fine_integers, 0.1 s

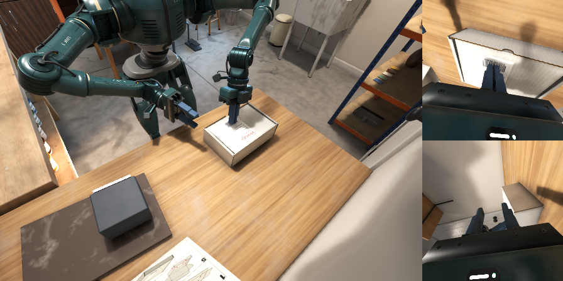R 505 -119 123, 96 28 -6, -6 -2 -100, 40. L 554 15 87, 28 -22 -94, 3 97 -22, 3. Base. Camera 903 -377 610, -47 41 -78, 60 80 5
50517,-11923,12264,-13809,10389,-9738,3971,55419,1485,8715,-39,28409,-3250,272,0,0,0

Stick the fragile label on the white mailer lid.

50503,-11910,12336,-13806,10383,-9740,3971,55173,2103,11595,-42,28442,-3195,1202,12,-1,2
